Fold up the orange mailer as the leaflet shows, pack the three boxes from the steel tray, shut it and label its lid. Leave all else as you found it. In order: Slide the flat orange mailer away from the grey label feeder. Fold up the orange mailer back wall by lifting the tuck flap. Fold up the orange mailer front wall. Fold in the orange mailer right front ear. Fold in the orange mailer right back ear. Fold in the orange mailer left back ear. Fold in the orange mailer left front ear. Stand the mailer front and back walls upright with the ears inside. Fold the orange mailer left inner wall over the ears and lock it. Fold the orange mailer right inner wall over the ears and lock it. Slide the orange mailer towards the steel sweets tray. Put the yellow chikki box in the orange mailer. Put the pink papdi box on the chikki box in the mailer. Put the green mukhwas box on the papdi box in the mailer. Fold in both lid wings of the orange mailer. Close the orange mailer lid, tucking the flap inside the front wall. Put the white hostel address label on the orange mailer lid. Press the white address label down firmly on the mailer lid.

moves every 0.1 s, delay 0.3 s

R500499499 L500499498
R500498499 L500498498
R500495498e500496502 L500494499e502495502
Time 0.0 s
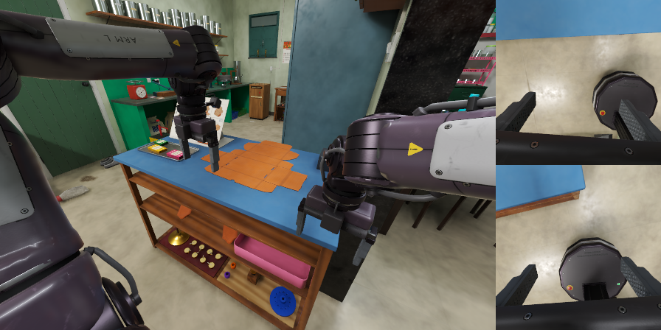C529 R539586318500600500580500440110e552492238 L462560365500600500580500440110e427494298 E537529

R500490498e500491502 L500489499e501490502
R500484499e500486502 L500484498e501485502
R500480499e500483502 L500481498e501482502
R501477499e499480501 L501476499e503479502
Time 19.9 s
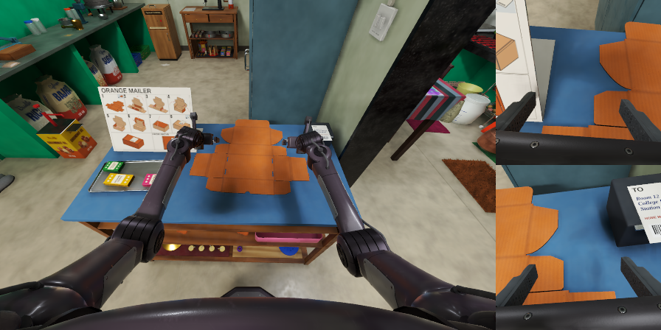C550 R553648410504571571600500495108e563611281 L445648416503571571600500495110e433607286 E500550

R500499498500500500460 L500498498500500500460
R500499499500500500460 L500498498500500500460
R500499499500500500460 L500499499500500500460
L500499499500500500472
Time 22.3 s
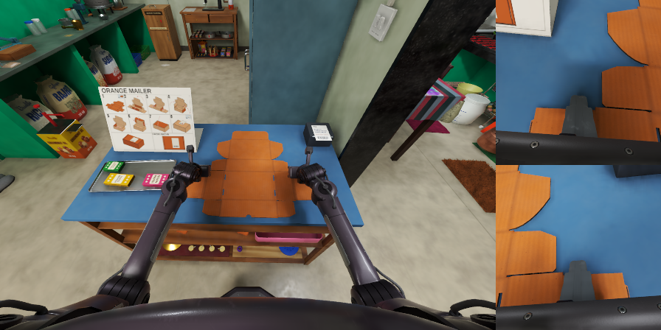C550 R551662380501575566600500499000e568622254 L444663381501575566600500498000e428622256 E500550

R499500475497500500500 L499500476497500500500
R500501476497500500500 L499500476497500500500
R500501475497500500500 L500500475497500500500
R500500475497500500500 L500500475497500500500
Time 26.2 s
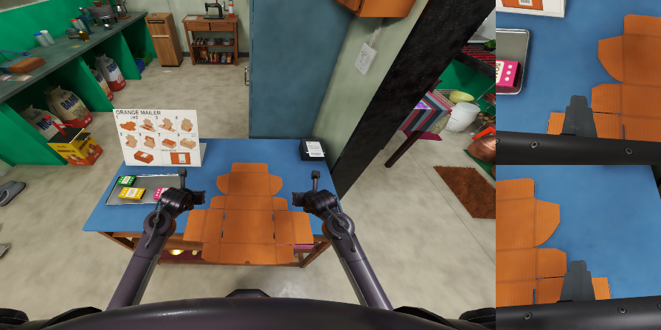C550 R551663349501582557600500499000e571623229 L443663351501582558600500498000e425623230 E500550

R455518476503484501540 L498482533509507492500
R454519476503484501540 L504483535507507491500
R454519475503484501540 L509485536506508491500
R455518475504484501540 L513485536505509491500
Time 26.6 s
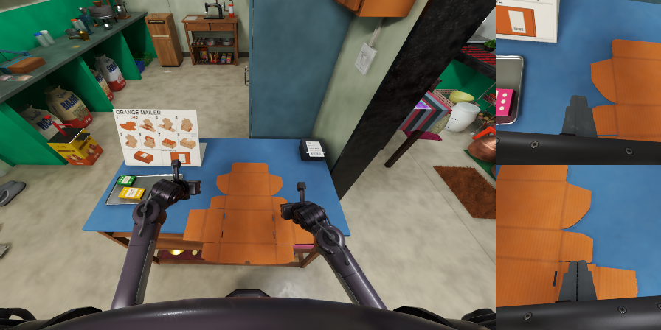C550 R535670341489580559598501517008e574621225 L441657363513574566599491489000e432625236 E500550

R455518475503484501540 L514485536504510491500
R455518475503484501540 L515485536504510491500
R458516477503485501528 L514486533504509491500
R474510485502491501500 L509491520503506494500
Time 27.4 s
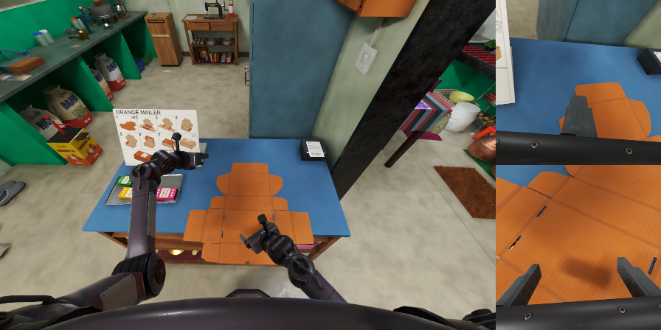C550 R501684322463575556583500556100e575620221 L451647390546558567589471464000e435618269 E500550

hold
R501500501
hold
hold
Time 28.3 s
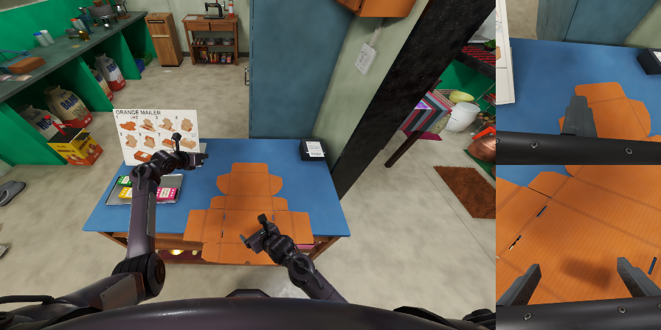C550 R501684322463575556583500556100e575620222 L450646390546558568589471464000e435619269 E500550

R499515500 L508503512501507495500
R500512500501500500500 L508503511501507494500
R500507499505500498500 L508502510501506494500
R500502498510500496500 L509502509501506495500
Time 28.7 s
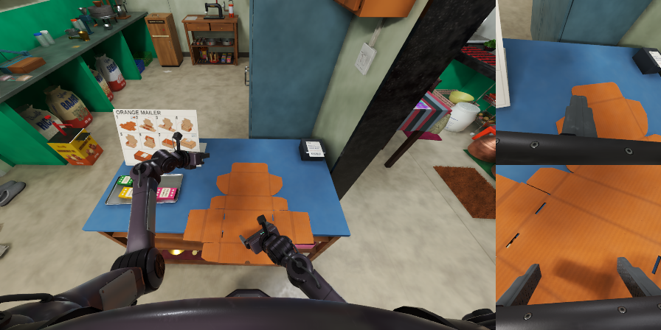C550 R501688323463574556583500556100e574621223 L452647393550556566586469460000e434617273 E500550

R500502497512500494500 L509502509501507495500
R501502497511501494500 L509503510501507494500
R501503498511502494500 L509505510501506495500
R501503498511502494500 L511507509500505497500
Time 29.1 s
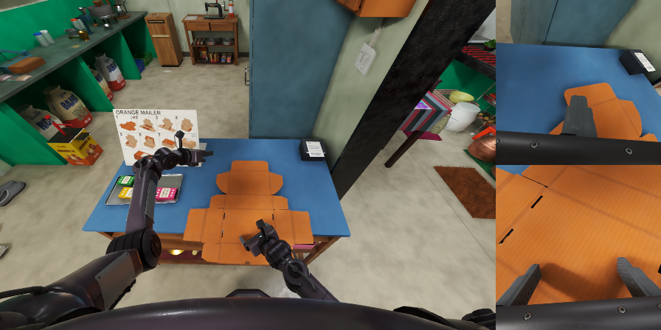C550 R500691323465571561583493555100e573621223 L456649398561550561579462452000e431610282 E500550

R501503498511502494500 L511510509e496466527
R501503499510502495500 L511512508500500500500e500471522
R501503499506502497500 L514509502
L510503499499501500500
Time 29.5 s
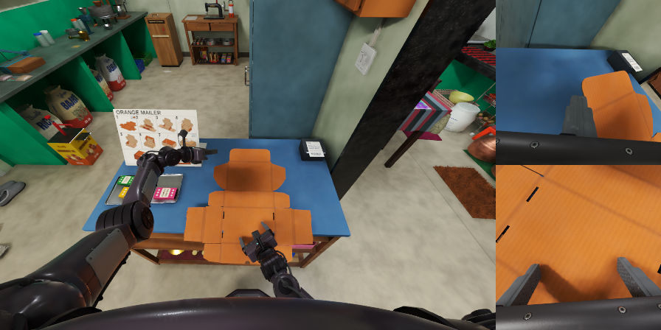C550 R500690323472561574583477551100e571621221 L460651403570544555571457444000e427598295 E500550

L503501498
L501498498500500500500
hold
hold
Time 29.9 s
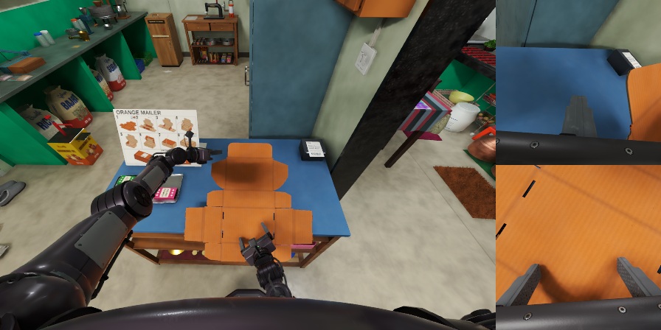C550 R500690322476554581583468546100e568622220 L464655405571544555571457444000e427590301 E500550

hold
L500499498
R501503500500500499500 L503499498
L514499499
L525499498
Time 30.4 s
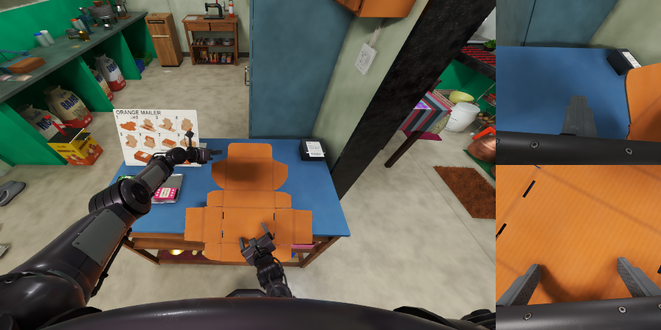C550 R500690322476554581583468546100e568622220 L464655405571544555570457444000e427590301 E500550

L530498498
L527496496
L515490492
R501503500498500500500 L504486488
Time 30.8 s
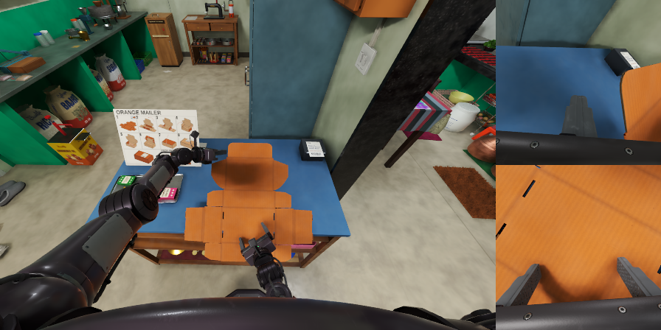C550 R500690322476554581583468546100e568621220 L471655405571545555570457444000e431592300 E500550

R501503500496499502500 L500487485
R501504501494497505500 L499491484
R501504501493497506500 L500494483
R501505501493497507500 L500494483
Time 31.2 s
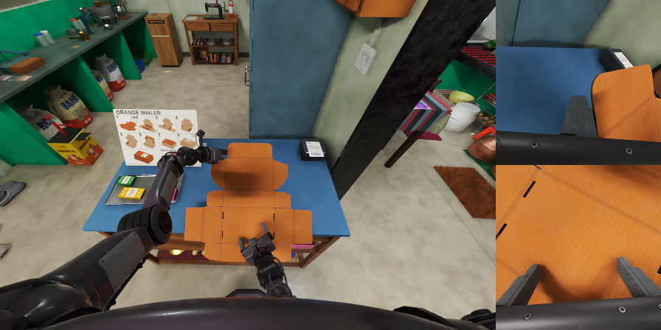C550 R500690322475555580583469547100e568622220 L476651402571545555571457444000e438603292 E500550

R501505500493497507500 L500494483
R501505500493498507500 L501495483
R501506500492498507500 L502495483
R501506499492498507500 L501495483
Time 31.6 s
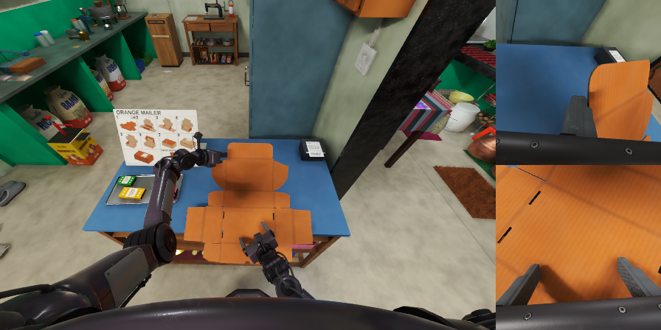C550 R500690323466558574583481552101e573621222 L476648395571545555571457444000e440610284 E500550

R501507499492499508500 L501495483
R501507499492499507500 L501492480
R502507497494499504500 L500485469501500500500
L499482457e505516464
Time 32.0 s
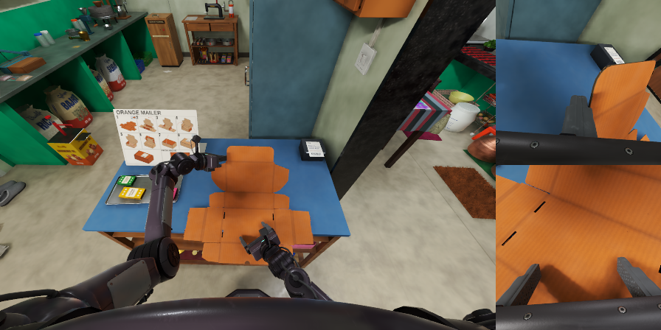C550 R500690323459561568583494555100e576620223 L476647388571545555571457444000e443615277 E500550

L498484451501500500500e493517458
L499488449501500500500e482515453
L499493449501500500500e475511449
L500498448e476506447
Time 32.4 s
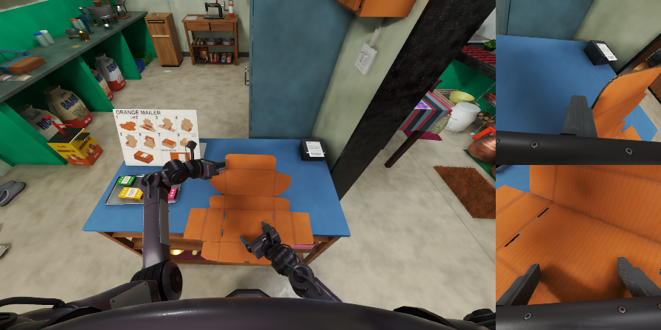C550 R500690323456561566583500556100e577620223 L475640373570544556571458444000e445620265 E500550

L501504449501500500500e488502448
L501508449e501499448
L501513450501500500500e508495449
L502517453e510491449
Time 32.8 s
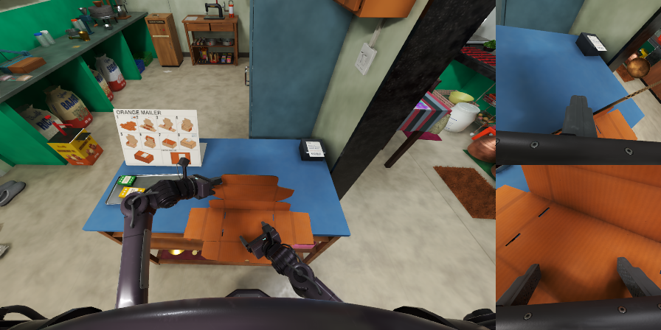C550 R501690324456561566583500556100e577620224 L475638351569544557572459444000e437625243 E500550

L501523454501500500500e511487452
L500527456502500500500e512484455
L500531459e512483460
L500529466501500501500
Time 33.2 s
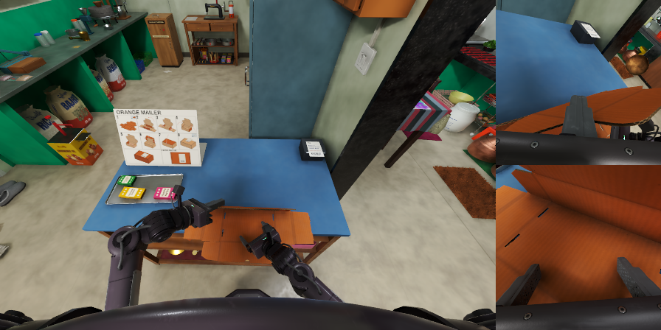C550 R501690324456561566583500556100e577620224 L474644330569543558572460444000e440623220 E500550

L500518481
L500503500
L500486521499500500500
L499476535497500500500
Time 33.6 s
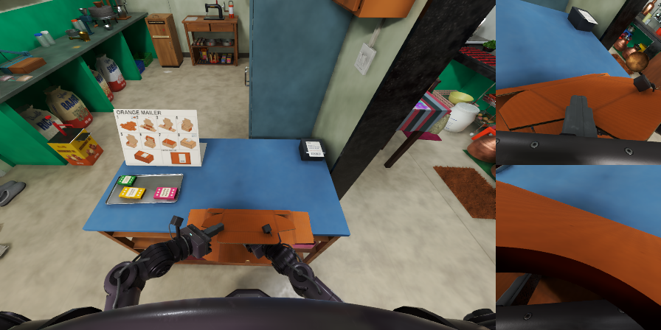C550 R501690324456561566583500556100e577620224 L474656314569542559573461443000e444616203 E500550

L499473541
L498474542498499501500
L497479543498499501500e491512546
L494483544498498501500e492509548
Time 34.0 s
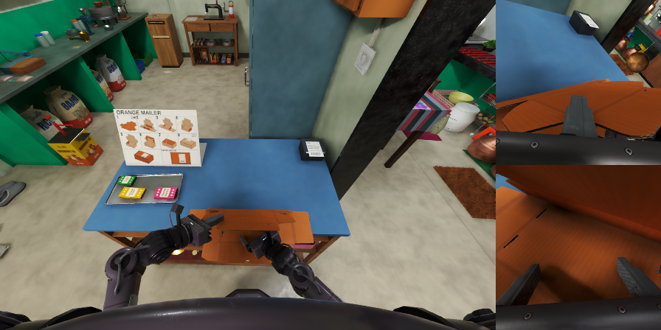C550 R501690324456561566583500556100e577620224 L474649324569544558573460444000e442619209 E500550

L489487544498497502500e489506546
L482490541498496503500e486502542
L472494537498496504500e483498537
L470500527496495505540
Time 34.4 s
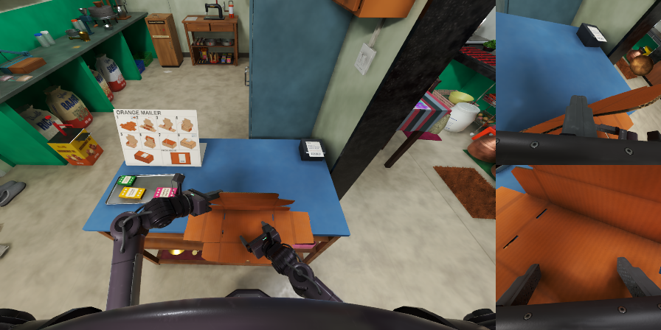C550 R501690324456561566583500556100e577620224 L472640343567547558574460447000e437625229 E500550

L483510507492492506540
R501504494497501500460 L496519490489490507540
R502495489497502500460 L503522483489489507540
R501488482496504500460 L504523482488489508540
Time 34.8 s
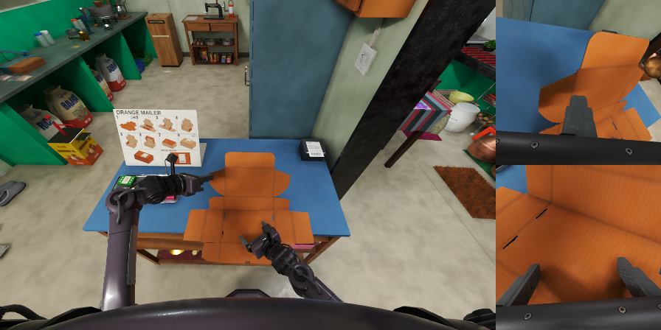C550 R501690324456561566583500556100e577620224 L461640357559554560581462455000e430625245 E500550

R500488470496509499500 L503522482488490508540
R500495456495512497460 L502522482488490507540
R499498450494514496460 L501522482488490507540
R500498450494514496460 L504524483488491508540
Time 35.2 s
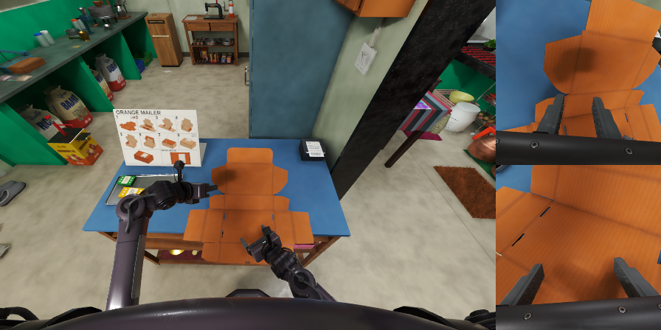C550 R501687318459564565586502552085e577619220 L461650350543571557590465476044e432625239 E500550

R501499451495514497460 L510528487490493510530
R501504456496513497460 L517532490492496511500
R500518469497508498460 L524536492493499512500
R500531484499502499461 L526538493494500513500
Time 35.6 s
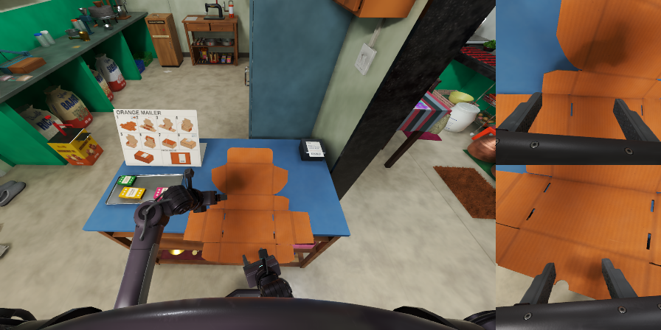C550 R501686297476572566594501533060e572614205 L463660343526584548596473494101e434625235 E500550

R501538498 L526539494494500513500
R501535509 L524536495495501511500
R501521522 L517530496497501508500
R501507526 L509525497498500504500
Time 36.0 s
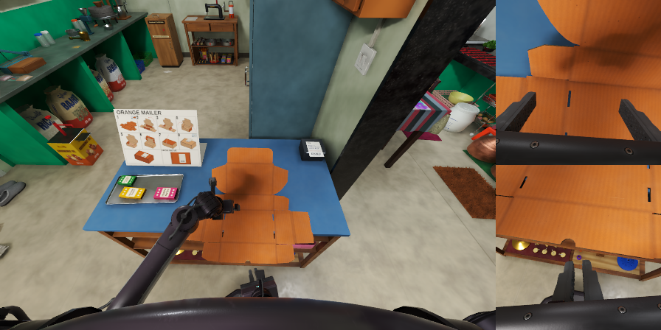C550 R501696286484574565597500524003e567612198 L473676340508592538600492498110e423623241 E500550

R500501516 L503522498
L501517498
L501509498
hold
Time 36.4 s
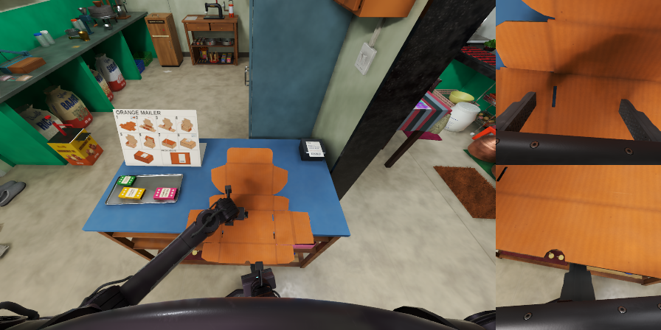C550 R501704295484574565597500524000e562616204 L479690339499594534600502498110e422622252 E500550

hold
hold
R501476499501500500500
R502453499502500501500e515491486
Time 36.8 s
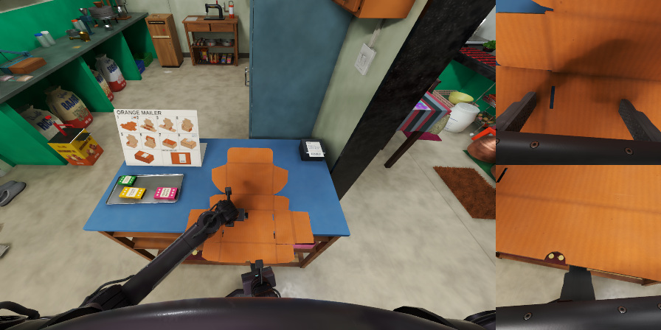C550 R501704296484574565597500524000e563617206 L479692340500594535600500498109e423622253 E500550

R502453504502500501500e514493490 L500506498500501502500
R501461513503500500500
R501469520503500500500
R501476524503500501500
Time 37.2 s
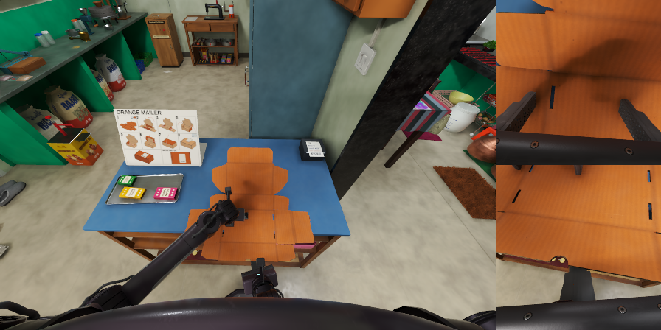C550 R502692296483573566597500524000e566615203 L479691340500594535600500499109e423622253 E500550

R501483528
R501488531503500501500 L500509497
R501495533
R501501533503501501500
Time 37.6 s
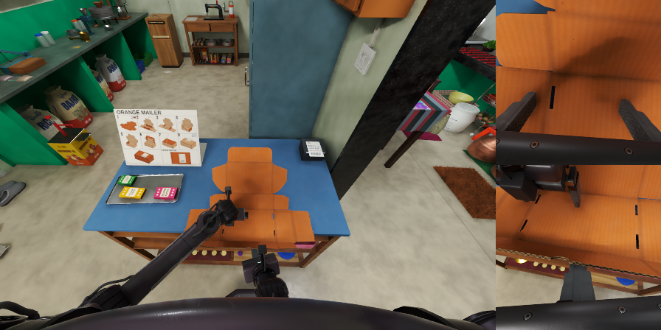C550 R502680304483571568597500525000e567614203 L479691340500594535600500499109e422622253 E500550

R501508530504501501500
R501512526
R501508517502500500500 L500506497
R500501506
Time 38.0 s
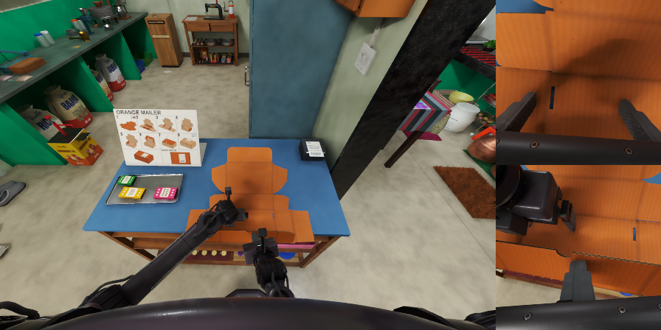C550 R502679316482569571597500524000e565618210 L479691340500594535600500499109e422622253 E500550

R500493488499500500500
R499487473496500499500
R499492465494500498500
R499500464494500498500
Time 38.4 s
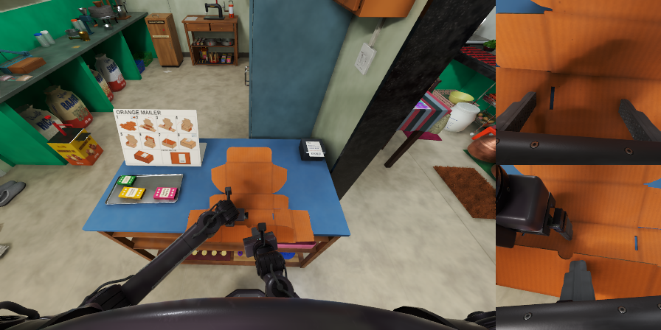C550 R502681321482568572597500524000e563620214 L479692340500594535600500499109e422622253 E500550

R499509467494500499500
R502516471494500499500
R516515479492505500500
R529510486491511502500
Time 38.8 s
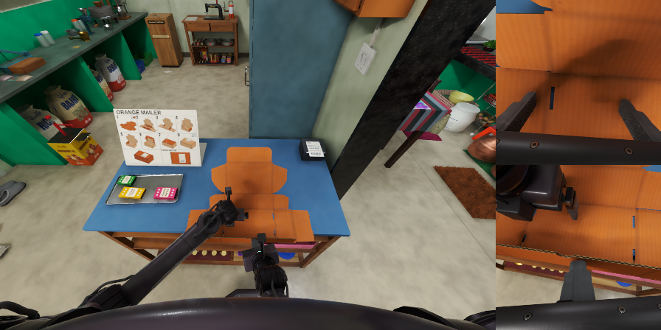C550 R502678307484573566597500524000e565617206 L479692340500594535600500499109e422622253 E500550

R535508490490514503500
R537508491490513503500
R539507497489510503500
R539507502488506504500
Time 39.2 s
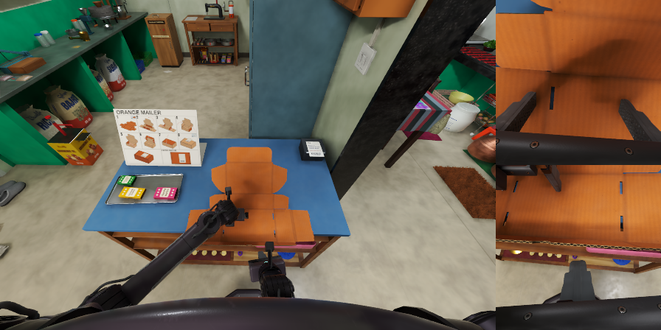C550 R510684299489581558599504513000e567613201 L479692340500594535600500499109e422622253 E500550

R538506508488503505500
R538505511488500505500e487503500
R527503507491499503500e479504500
R511501500e487502500
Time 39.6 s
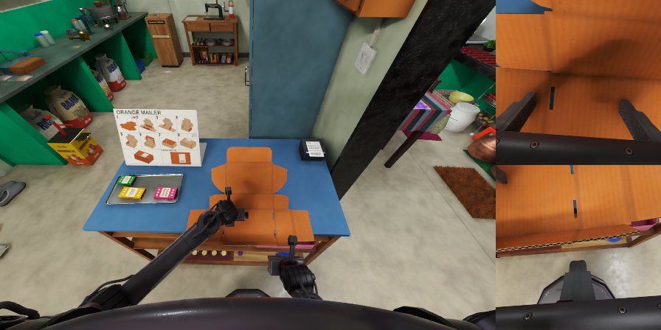C550 R527687298491589544599510499000e570611198 L479692340500594535600500499109e422622253 E500550

Re496501500
hold
hold
hold
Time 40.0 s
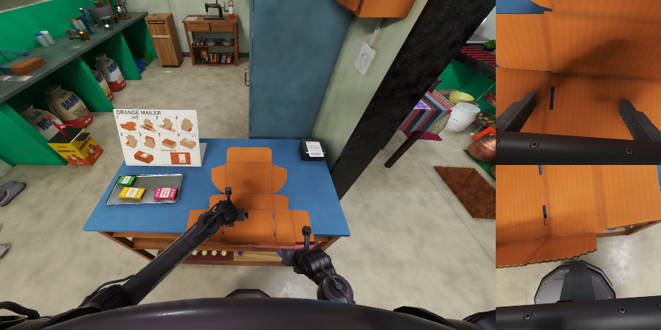C550 R536689301488593535599513498000e565612198 L479692340500594535600500499109e422622253 E500550

R499500500
hold
hold
R503500522500499501500
R505500543500498501500
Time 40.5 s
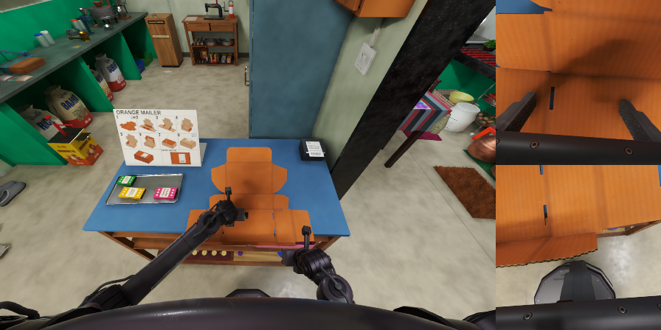C550 R536688301488593535599513498000e564612198 L479692340500594535600500499109e422622253 E500550

R500499542500498500500
R493499531
R485499523
R479499518
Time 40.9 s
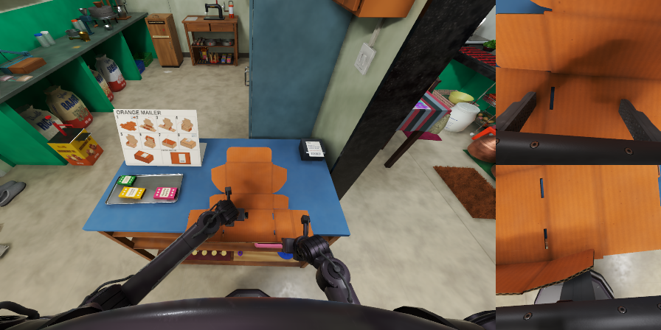C550 R537689312487593535599514500000e561617205 L479692340500594535600500499109e422622253 E500550

R476500512
R475500507500500500500
R474499499
R472499492
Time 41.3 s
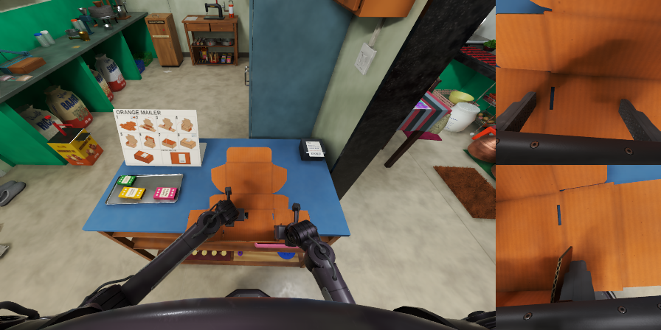C550 R530688322487593534599514501000e559621216 L479692340500594535600500499109e422622253 E500550

R474503481
R479505475
R488504481
R498500496
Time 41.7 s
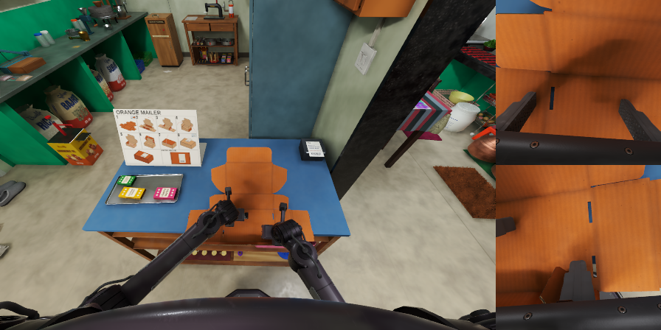C550 R518688320487593534599514500000e562623220 L479692340500594535600500499109e422622252 E500550

R512496514499500501500
R526492530499500503500
R538492530500500506500
R544494523500500509500
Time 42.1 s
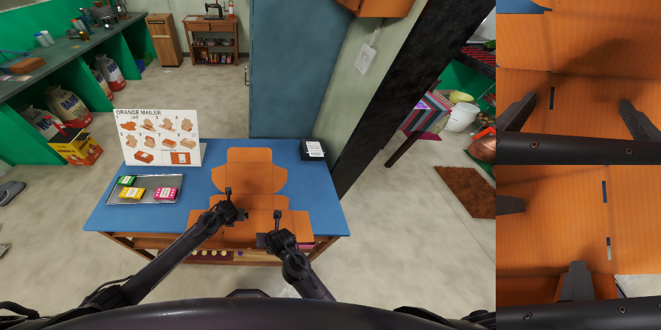C550 R515689316487593535599514501000e565622219 L479692340500594535600500498109e422622253 E500550

R543497522499500512500e452503526
R537499528499499514500e468506551
R534500534498499516500e487505568
R533499537498499517500e503500576
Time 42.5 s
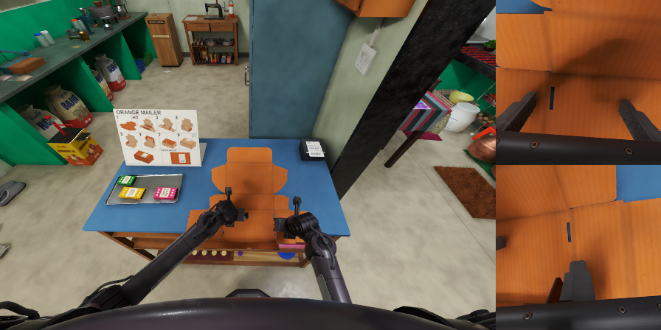C550 R531687328477591534597525500000e550623220 L479692340500594535600500498109e422622253 E500550

R525497541499499516500
R518497544499499514500
R509497548499500511500
R501498548500500509500
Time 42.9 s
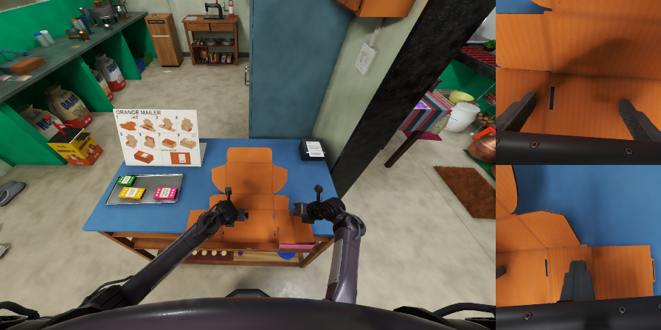C550 R545687343455583532588547500000e542624247 L479692339500594535600500498109e422622252 E500550

R499499531500500505500
R500500510
hold
hold
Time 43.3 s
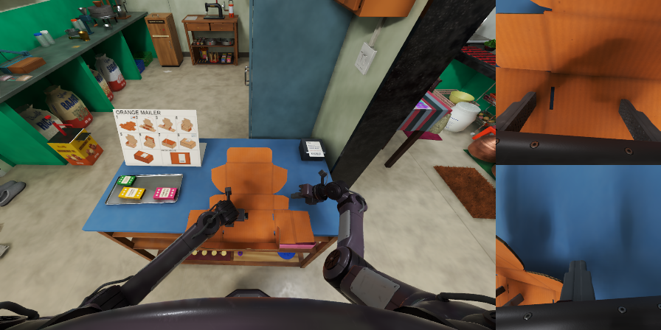C550 R548685364441575531579561501000e555618272 L479692339500594535600500498109e422622252 E500550

hold
hold
R487505496
R477509491500501500500
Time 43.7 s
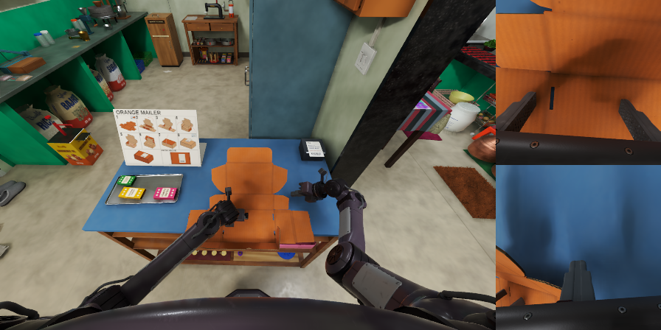C550 R548686365441575531579561500000e556617274 L479692339500594535600500498109e422622252 E500550

R481502483
R493491477
R497488470500500498500
R495490466500500496500
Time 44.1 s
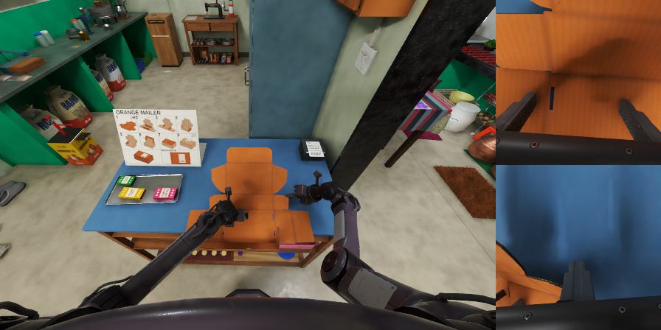C550 R542688362442575531579561500000e553618271 L479692339500594535600500498109e422622252 E500550

R490494467500499492500
R484498472499499488500e491508458
R476497485499499486500e503507461
R471495495498499485500e508505472
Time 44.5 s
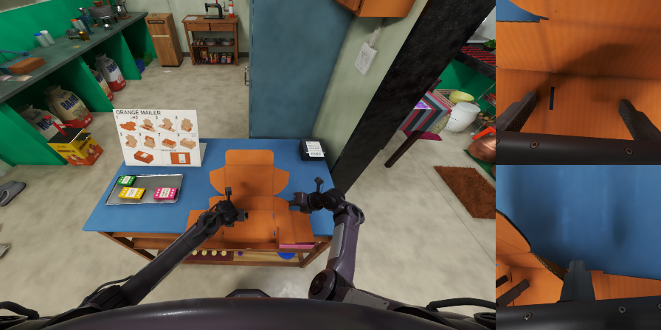C550 R541683350446578532582557499000e545622261 L479692339500594535600500498109e422622252 E500550

R467496494496498484500
R464499490494498484500
R466506495492498485500
R470513504492497485500
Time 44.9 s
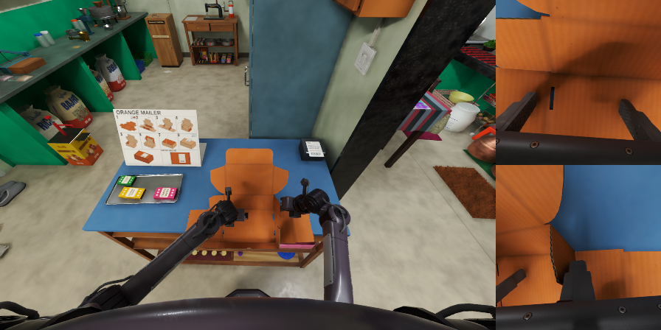C550 R530682344464589529593538500000e544625245 L479692340500594535600500498109e422622253 E500550

R476519511492498486500
R482520511493499489500
R490512507496499494500
R498503500500500498525
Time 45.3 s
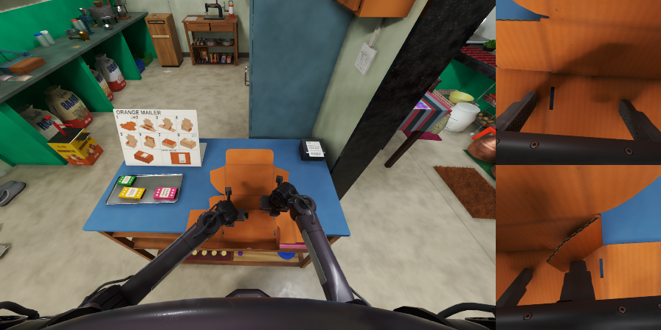C550 R516686344485597517599515500000e552625248 L479692339500594535600500498109e422622253 E500550

R503500491507500498500
R506497482513500496500
R506498480513500496500
R504501484510500497500 L497504496499500502460
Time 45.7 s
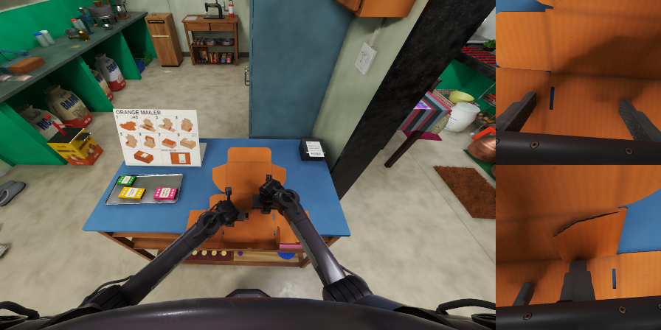C550 R513690345494599514600506499000e553623258 L479692339500594535600500498109e422622252 E500550

R502507492506500498500 L487498491499500500460
R500512497 L474492485499500498460e484498477
R499508499 L464489482500500496500e481497468
L459492479500499494500e484497462
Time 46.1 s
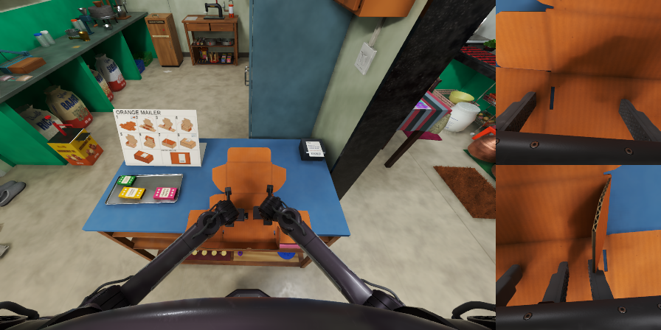C550 R515690338500595531600500500025e568623251 L478691339500594535600500498110e422622252 E500550

R500506498 L460495476500499494460
L463496474500499495460
L465497471499500495460
L469497468499500496460
